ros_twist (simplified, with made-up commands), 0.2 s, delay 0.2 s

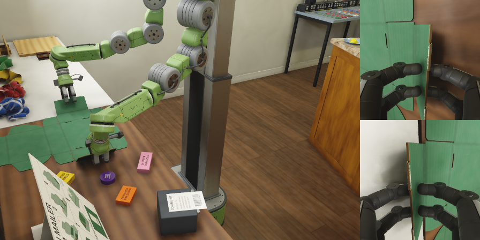R 527 -217 33, -1 53 -85, -1 85 53, 0, tips 19 -12 129, 18 4 129, -18 4 129, -18 -12 129. L 526 241 32, 0 -54 -84, 0 84 -54, 0, tips 19 11 128, 18 -5 130, -18 -5 129, -18 11 129. Base. Camera 755 1310 800, -42 -76 -50, -88 47 3

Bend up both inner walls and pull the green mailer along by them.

right_twist: {linear: {x: 0.000, y: 0.029, z: 0.016}, angular: {x: -0.40, y: -0.01, z: -0.02}}
right_gripper: {position: 0.000}
right_thumb: {thumb_x: 0.000, thumb_y: 0.000, thumb_z: 0.000}
right_index: {index_x: 0.000, index_y: 0.000, index_z: 0.000}
right_middle: {middle_x: 0.000, middle_y: 0.000, middle_z: 0.000}
right_ring: {ring_x: 0.000, ring_y: 0.000, ring_z: 0.000}
left_twist: {linear: {x: -0.001, y: -0.048, z: 0.021}, angular: {x: 0.41, y: 0.02, z: 0.01}}
left_gripper: {position: 0.000}
left_thumb: {thumb_x: 0.000, thumb_y: 0.000, thumb_z: 0.000}
left_index: {index_x: 0.000, index_y: 0.000, index_z: 0.000}
left_middle: {middle_x: 0.000, middle_y: 0.000, middle_z: 0.000}
left_ring: {ring_x: 0.000, ring_y: 0.000, ring_z: 0.000}
cmd_vel: {linear: {x: 0.000, y: 0.000}, angular: {z: 0.00}}
